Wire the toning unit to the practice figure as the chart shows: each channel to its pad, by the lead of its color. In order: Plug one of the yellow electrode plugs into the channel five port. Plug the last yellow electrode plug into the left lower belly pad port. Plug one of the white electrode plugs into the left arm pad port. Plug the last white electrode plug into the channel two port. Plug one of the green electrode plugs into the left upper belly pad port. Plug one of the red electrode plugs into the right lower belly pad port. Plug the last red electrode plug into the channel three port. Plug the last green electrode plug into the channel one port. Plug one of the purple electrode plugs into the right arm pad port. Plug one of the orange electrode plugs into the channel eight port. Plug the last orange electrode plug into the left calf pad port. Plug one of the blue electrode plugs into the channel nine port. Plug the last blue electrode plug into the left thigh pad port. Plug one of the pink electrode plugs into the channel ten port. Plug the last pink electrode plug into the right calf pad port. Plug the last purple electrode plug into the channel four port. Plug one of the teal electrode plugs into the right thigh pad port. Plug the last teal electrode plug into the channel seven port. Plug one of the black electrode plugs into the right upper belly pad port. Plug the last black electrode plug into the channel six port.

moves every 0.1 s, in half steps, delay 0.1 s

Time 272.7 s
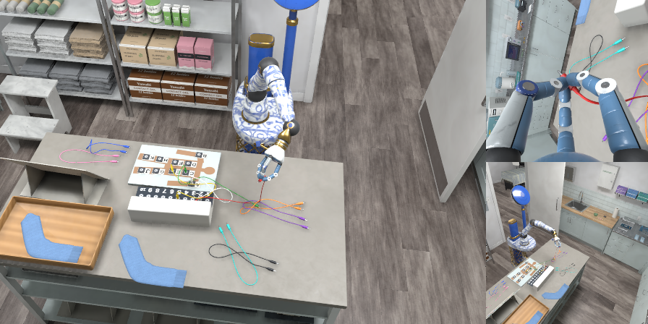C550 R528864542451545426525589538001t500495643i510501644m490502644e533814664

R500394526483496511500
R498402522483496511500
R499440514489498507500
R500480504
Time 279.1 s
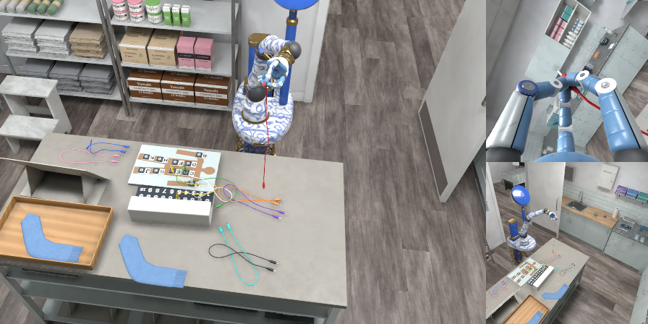C550 R526757561457492410496600493001t500495643i510501644m491502644e529808679

hold
hold
hold
hold
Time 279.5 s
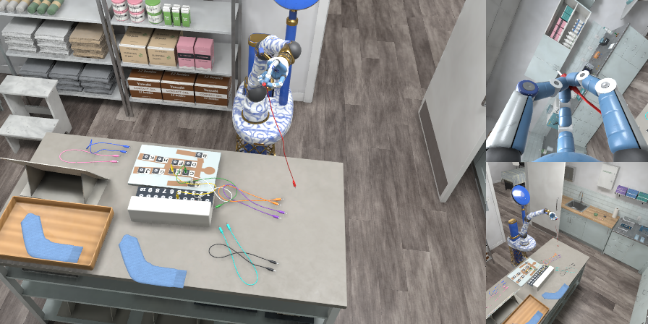C550 R526757561457492410496600493001t500495643i510501644m491502644e529808679

hold
hold
hold
hold
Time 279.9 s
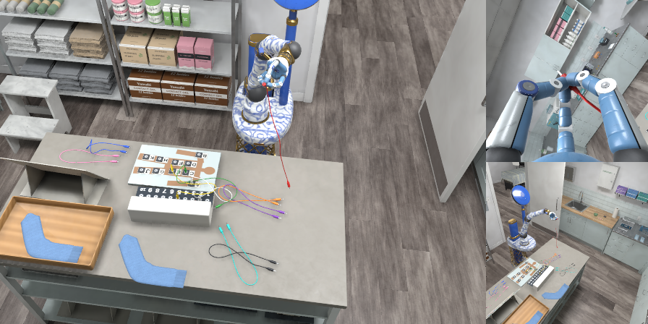C550 R526757561457492410496600493001t500495643i510501644m491502644e529808679

hold
hold
hold
hold
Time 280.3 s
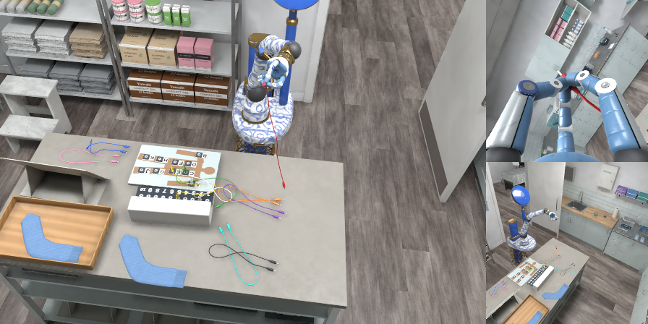C550 R526757561457492410496600493001t500495643i510501644m491502644e529808679

hold
hold
hold
hold
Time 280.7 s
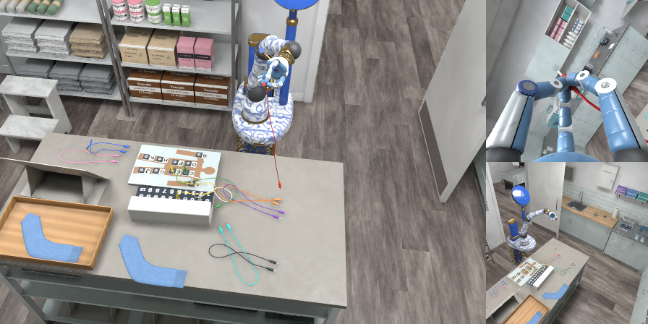C550 R526757561457492410496600493001t500495643i510501644m491502644e529808679

hold
hold
hold
hold
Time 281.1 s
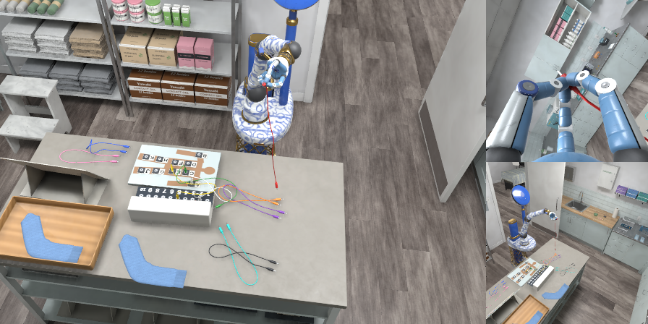C550 R526757561457492410496600493001t500495643i510501644m491502644e529808679

hold
hold
hold
hold
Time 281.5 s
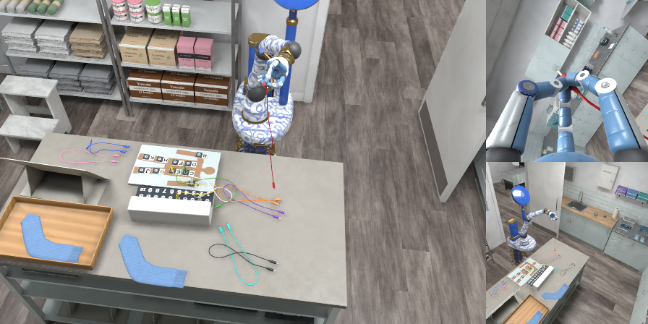C550 R526757561457492410496600493001t500495643i510501644m491502644e529808679

hold
hold
hold
hold
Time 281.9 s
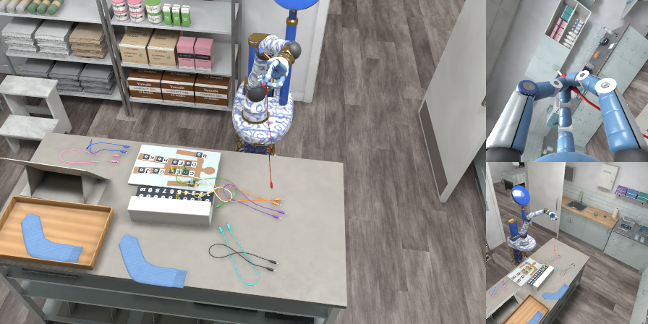C550 R526757561457492410496600493001t500495643i510501644m491502644e529808679

hold
hold
hold
hold
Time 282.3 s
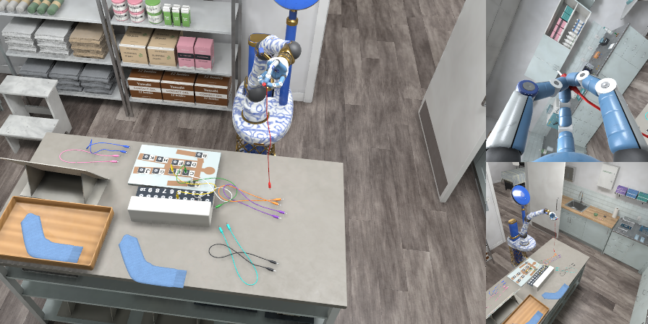C550 R526757561457492410496600493001t500495643i510501644m491502644e529808679

hold
hold
hold
hold
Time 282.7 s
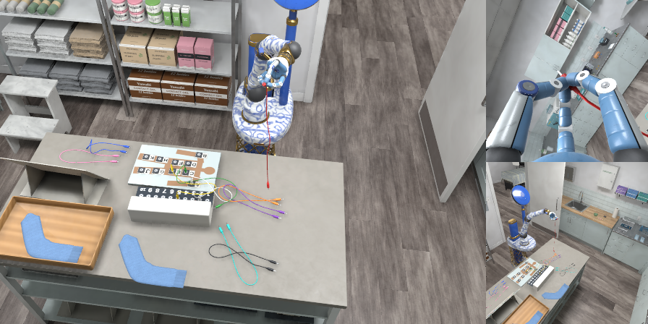C550 R526757561457492410496600493001t500495643i510501644m491502644e529808679

hold
hold
hold
hold
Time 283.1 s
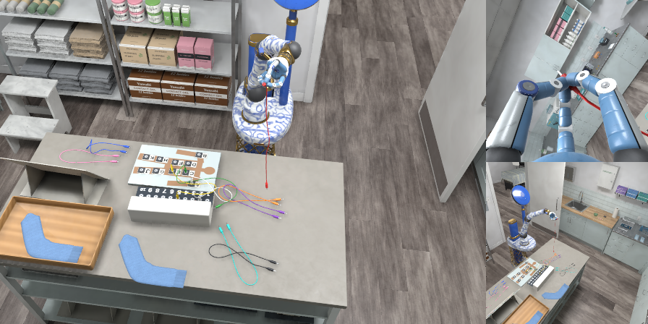C550 R526757561457492410496600493001t500495643i510501644m491502644e529808679

hold
hold
hold
hold
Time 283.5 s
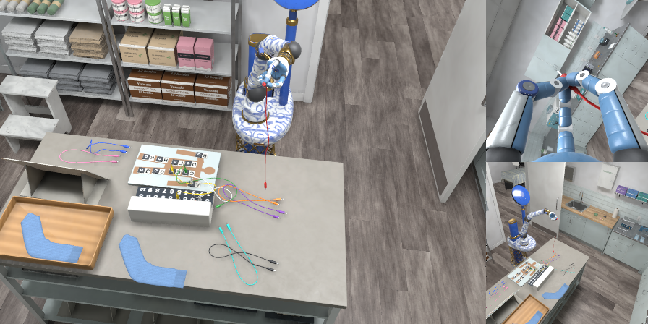C550 R526757561457492410496600493001t500495643i510501644m491502644e529808679

hold
hold
hold
hold
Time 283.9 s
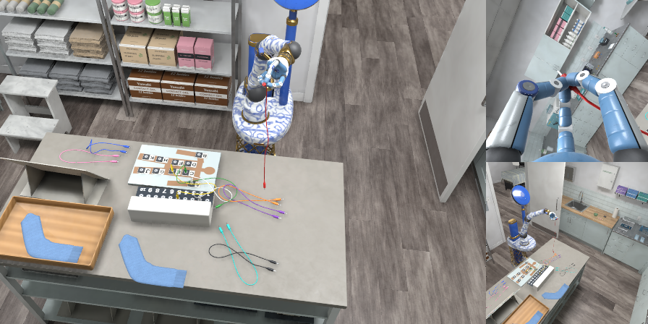C550 R526757561457492410496600493001t500495643i510501644m491502644e529808679

hold
hold
hold
hold
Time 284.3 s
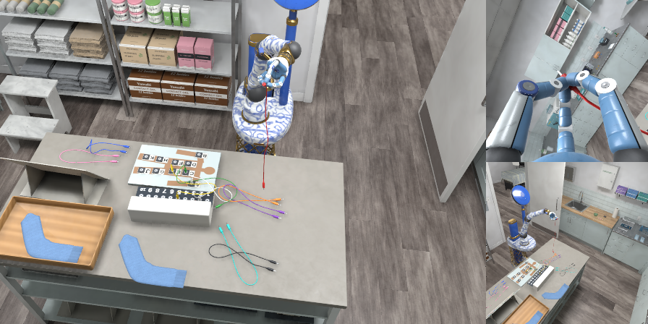C550 R526757561457492410496600493001t500495643i510501644m491502644e529808679

hold
hold
hold
hold
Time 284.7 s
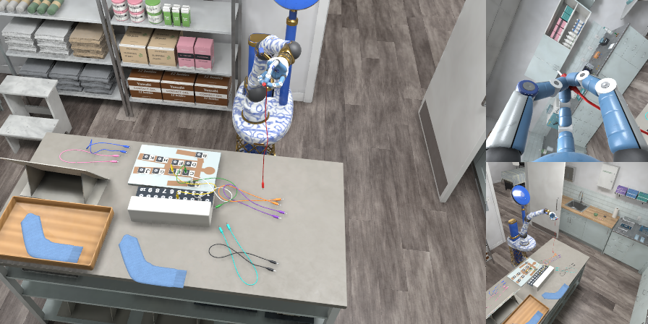C550 R526757561457492410496600493001t500495643i510501644m491502644e529808679

hold
hold
hold
hold
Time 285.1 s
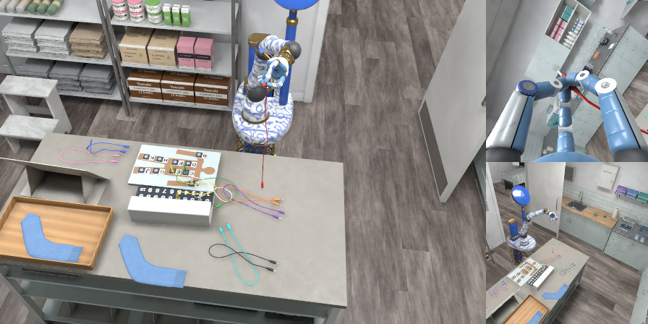C550 R526757561457492410496600493001t500495643i510501644m491502644e529808679

hold
hold
hold
hold
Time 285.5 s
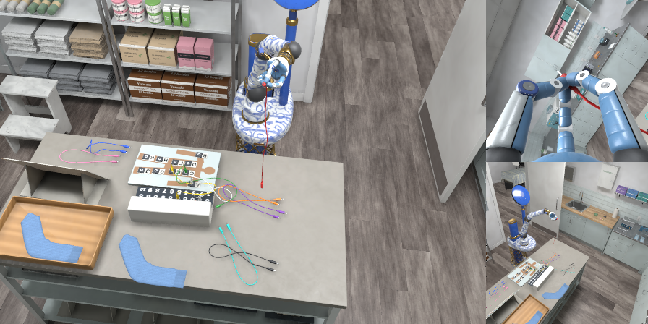C550 R526757561457492410496600493001t500495643i510501644m491502644e529808679

hold
hold
hold
hold
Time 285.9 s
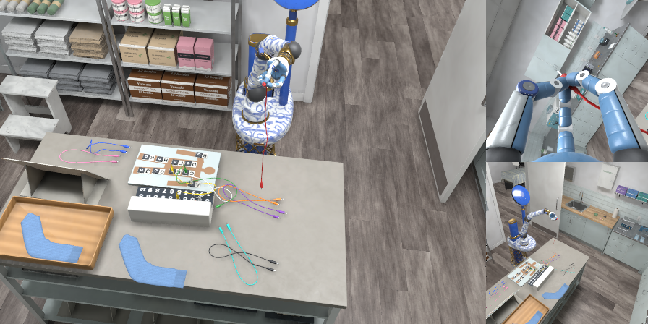C550 R526757561457492410496600493001t500495643i510501644m491502644e529808679

hold
hold
hold
hold
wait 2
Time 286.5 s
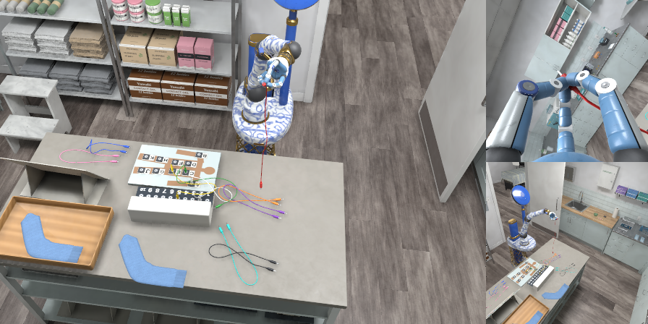C550 R526757561457492410496600493001t500495643i510501644m491502644e529808679

hold
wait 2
R503504516502498500500
R505508534504496500500
R504508544504494498500
